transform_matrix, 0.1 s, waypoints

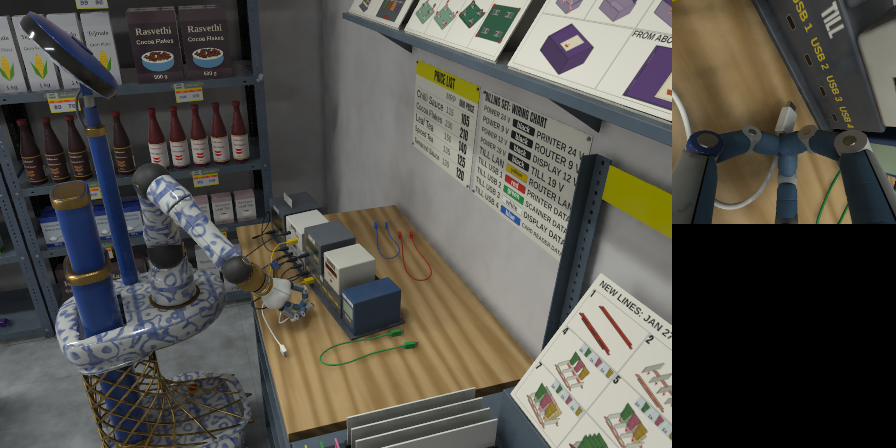R 361 -384 886, 69 1 -73, 37 -86 35, 0, tips 0 -11 133, 7 -1 132, -3 5 134. Base. Camera -64 -1529 1790, 37 80 -46, 90 -43 -2
matrix: 0.624 0.374 0.686 0.361 0.509 -0.861 0.007 -0.384 0.593 0.345 -0.727 0.886; gripper: 0.000; thumb: 0.000 -0.011 0.133; index: 0.007 -0.001 0.132; middle: -0.003 0.005 0.134
base: 0.000 0.000 0.000

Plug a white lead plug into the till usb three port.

matrix: 0.623 0.371 0.689 0.361 0.508 -0.861 0.005 -0.384 0.595 0.347 -0.725 0.886; thumb: 0.000 -0.006 0.130; index: -0.001 -0.001 0.128; middle: 0.004 -0.003 0.128
